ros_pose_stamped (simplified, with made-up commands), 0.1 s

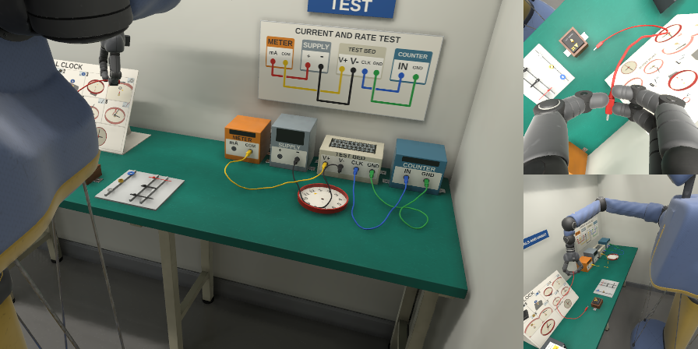R 721 112 264, 0 19 -98, 78 62 12, 4, tips 0 -14 158, 15 11 159, -15 13 160. Base. Camera -487 -603 660, 87 15 -47, 19 -98 4
pose: {position: {x: 0.7213, y: 0.1121, z: 0.2642}, orientation: {x: -0.429, y: -0.898, z: -0.088, w: 0.039}}
gripper: {position: 0.0037}
thumb: {thumb_x: 0.0000, thumb_y: -0.0145, thumb_z: 0.1584}
index: {index_x: 0.0152, index_y: 0.0107, index_z: 0.1590}
middle: {middle_x: -0.0152, middle_y: 0.0127, middle_z: 0.1601}
base: {forward: 0.0000, left: 0.0000, turn_left: 0.000}

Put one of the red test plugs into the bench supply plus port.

pose: {position: {x: 0.7354, y: 0.0661, z: 0.3144}, orientation: {x: -0.393, y: -0.907, z: -0.142, w: 0.055}}
gripper: {position: 0.0000}
thumb: {thumb_x: 0.0000, thumb_y: 0.0046, thumb_z: 0.1454}
index: {index_x: 0.0152, index_y: -0.0037, index_z: 0.1508}
middle: {middle_x: -0.0152, middle_y: -0.0049, middle_z: 0.1500}
